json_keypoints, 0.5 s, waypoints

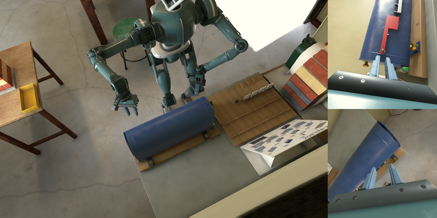R 473 -473 1067, 29 0 -96, -53 -83 -16, 36. L 416 -38 876, 79 -61 7, 10 2 -100, 15. Base. Camera 1036 -450 2023, -47 13 -87, 41 91 -9
{"right": {"points": [438.2, -472.8, 1181.7, 487.3, -449.9, 1071.1, 457.8, -496.5, 1062.4]}, "left": {"points": [321.3, 35.3, 868.2, 417.8, -37.5, 858.4, 414.3, -38.2, 893.6]}, "base": [0.0, 0.0, 0.000]}

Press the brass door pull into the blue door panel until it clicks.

{"right": {"points": [438.2, -472.8, 1182.1, 487.4, -449.9, 1071.5, 457.9, -496.5, 1062.8]}, "left": {"points": [432.9, 118.2, 903.2, 499.0, 17.8, 910.0, 494.2, 17.9, 929.4]}, "base": [0.0, -0.1, 0.000]}
